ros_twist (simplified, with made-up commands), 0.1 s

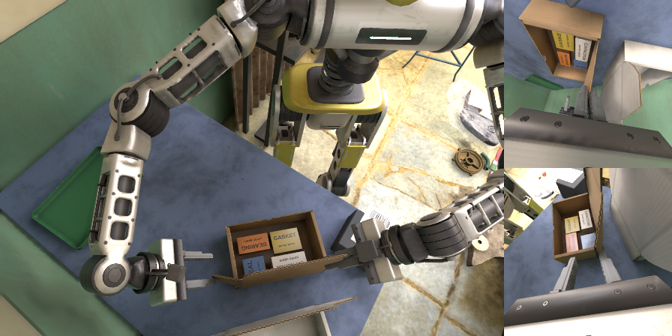R 473 -331 147, -13 70 -71, 98 19 1, 40. L 460 -73 173, 12 -70 -71, 99 17 0, 4. Base. Camera 553 -257 802, -44 3 -90, 0 100 3

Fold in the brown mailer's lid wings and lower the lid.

right_twist: {linear: {x: -0.070, y: 0.046, z: 0.011}, angular: {x: 0.00, y: 0.00, z: 0.00}}
right_gripper: {position: 0.040}
left_twist: {linear: {x: 0.000, y: 0.000, z: 0.000}, angular: {x: 0.00, y: 0.00, z: 0.00}}
left_gripper: {position: 0.000}
cmd_vel: {linear: {x: 0.000, y: 0.000}, angular: {z: 0.00}}
